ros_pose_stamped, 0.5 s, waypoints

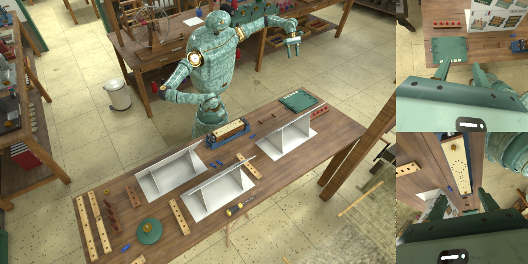R 416 -324 223, 11 42 -90, -97 23 -1, 72. L 460 395 363, 50 -28 -82, -50 -86 -1, 50. Base. Camera 1115 -1138 1279, -51 43 -74, 70 72 -6
right_pose: {position: {x: 0.4164, y: -0.3235, z: 0.2226}, orientation: {x: -0.604, y: 0.766, z: 0.134, w: 0.175}}
right_gripper: {position: 0.0723}
left_pose: {position: {x: 0.4602, y: 0.3951, z: 0.3625}, orientation: {x: 0.921, y: -0.249, z: 0.289, w: 0.074}}
left_gripper: {position: 0.0503}
base: {forward: 0.0000, left: 0.0000, turn_left: 0.000}

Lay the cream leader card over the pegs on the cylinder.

finished: true
